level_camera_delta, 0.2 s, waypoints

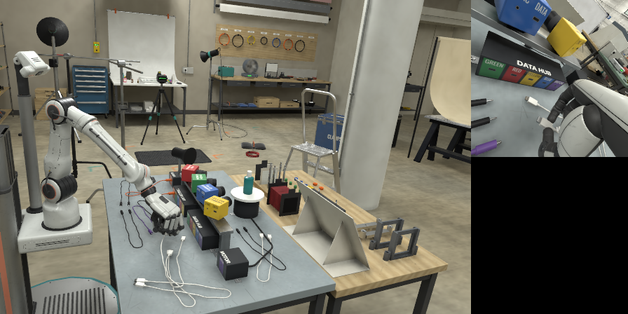R -228 797 1306, -2 99 -10, 97 -1 -23, 3, tips 24 49 154, 26 82 157, 9 64 89, -15 61 80, -31 59 72. Base. Camera 836, 2 31 95, 100 -8 0

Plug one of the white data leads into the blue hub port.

R494496492503531498497t501508497i501492496m500499501r500500500l501500500 B500500500
